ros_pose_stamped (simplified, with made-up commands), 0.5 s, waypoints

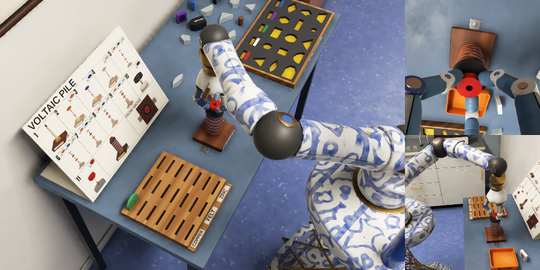R 545 132 144, 0 -1 -100, 100 -6 0, 24, tips 0 -22 145, 14 9 146, -20 11 146. Base. Camera -32 725 1171, 42 -40 -82, -69 -72 0
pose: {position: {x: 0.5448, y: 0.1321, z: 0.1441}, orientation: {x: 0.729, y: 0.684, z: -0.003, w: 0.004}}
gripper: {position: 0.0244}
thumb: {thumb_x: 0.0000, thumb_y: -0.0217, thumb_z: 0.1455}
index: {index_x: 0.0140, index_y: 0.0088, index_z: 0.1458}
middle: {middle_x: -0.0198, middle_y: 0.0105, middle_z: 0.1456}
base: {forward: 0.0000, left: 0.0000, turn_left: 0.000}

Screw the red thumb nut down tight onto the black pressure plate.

pose: {position: {x: 0.5461, y: 0.1327, z: 0.1431}, orientation: {x: 0.817, y: 0.576, z: -0.003, w: 0.003}}
gripper: {position: 0.0099}
thumb: {thumb_x: 0.0000, thumb_y: -0.0103, thumb_z: 0.1406}
index: {index_x: 0.0003, index_y: 0.0027, index_z: 0.1389}
middle: {middle_x: -0.0035, middle_y: 0.0010, middle_z: 0.1369}
